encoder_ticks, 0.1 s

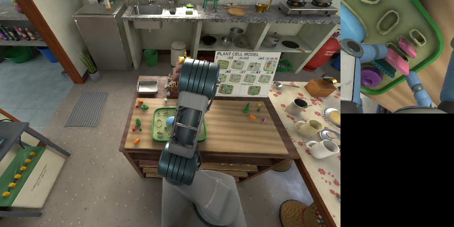R joints -55 73 29 102 3 54 70, 508 9 80, -9 0 -100, 0 -100 0, 49, tips 0 -34 157, 112 0 147, 0 34 158, -112 0 148. Torso joints 537. Base. Camera 14 163 741, 60 0 -80, 0 -100 0
1425,2873,2375,3214,2084,2660,2841,49,0,-34,157,112,0,147,0,34,158,-112,0,148,537,0,0,2048

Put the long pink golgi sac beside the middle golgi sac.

1424,2875,2379,3219,2081,2649,2843,34,0,-31,157,112,0,148,0,29,156,-112,0,148,537,0,0,2048
